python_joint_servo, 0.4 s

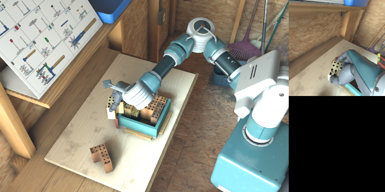R joints 105 22 -102 111 -121 97 -24, 565 4 195, 42 26 -87, 52 -85 0, 35, tips 15 11 124, 15 79 125, 7 45 63, -10 43 56, -22 42 51. Torso joints 670. Base. Camera 42 542 1077, 38 -54 -75, -82 -57 -1
arm.servo_j([1.839, 0.389, -1.777, 1.932, -2.119, 1.700, -0.426])
arm.gripper.move(0.035)
arm.move_thumb(0.015, 0.011, 0.124)
arm.move_index(0.015, 0.079, 0.125)
arm.move_middle(0.007, 0.045, 0.063)
arm.move_ring(-0.010, 0.043, 0.056)
arm.move_little(-0.022, 0.042, 0.051)
torso.move(0.670)
base.move(0.000, 0.000, 0.000)

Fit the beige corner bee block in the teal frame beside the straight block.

arm.servo_j([1.861, 0.593, -1.787, 2.142, -2.197, 1.507, -0.635])
arm.gripper.move(0.020)
arm.move_thumb(0.017, 0.045, 0.117)
arm.move_index(0.019, 0.047, 0.116)
arm.move_middle(0.007, 0.045, 0.062)
arm.move_ring(-0.010, 0.042, 0.056)
arm.move_little(-0.021, 0.041, 0.052)
